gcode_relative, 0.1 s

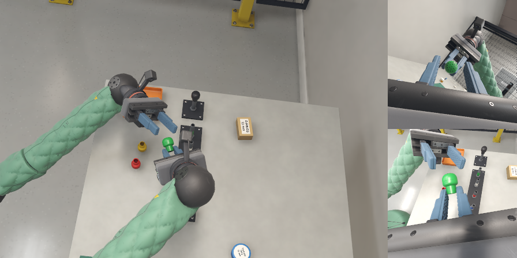R 952 251 278, -15 74 -66, 96 26 6, 17. L 936 314 289, 49 -81 32, -84 -34 43, 46. Camera 858 -326 1350, 12 51 -85, 99 -7 10

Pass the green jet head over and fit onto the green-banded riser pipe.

T1 G91 G1 X0.0 Y0.0 Z0.0 A0.0 B0.0 C0.0 S0.0
T2 G91 G1 X1.5 Y-8.4 Z-1.4 A0.7 B0.2 C0.0 S45.6
